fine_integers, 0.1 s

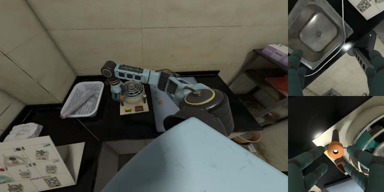R 484 -258 113, -15 -4 -99, 27 -96 0, 38, tips 18 -27 130, 19 27 131, -19 23 130, -19 -23 130. L 231 392 369, 0 0 -100, 0 -100 0, 112, tips 19 66 131, 19 -66 131, -19 -66 131, -19 66 131. Base. Head -48 51. Camera 103 -56 637, 42 -46 -78, -74 -67 0
48353,-25834,11309,30823,4283,-2365,3779,1834,-2733,13048,1857,2665,13079,-1857,2308,12987,-1857,-2313,12986,23097,39229,36850,31405,6,-34,11170,1856,6610,13104,1857,-6607,13105,-1857,-6607,13105,-1857,6614,13101,0,0,0,-8375,8955

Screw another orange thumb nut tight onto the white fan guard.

48350,-25829,11309,30815,4311,-2359,3654,1839,-2616,13148,1857,2657,13074,-1857,2557,13057,-1857,-2599,13057,23084,39247,36850,31414,7,-22,11170,1856,6610,13104,1857,-6607,13105,-1857,-6607,13105,-1857,6614,13101,9,4,2,-8369,8956
